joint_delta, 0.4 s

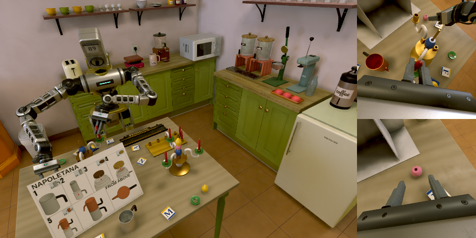R joints 52 69 -70 86 -131 31 39, 571 -448 69, 73 -5 -69, -7 -100 0, 56. L joints 71 7 -77 106 -136 74 45, 419 -151 198, 44 -53 -73, -77 -64 0, 11. Torso joints 417. Base. Camera 1516 -182 914, -74 39 -55, 49 87 -3

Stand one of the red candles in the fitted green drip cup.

R500499500499501500499500 L484508492505480483504489 B500500500
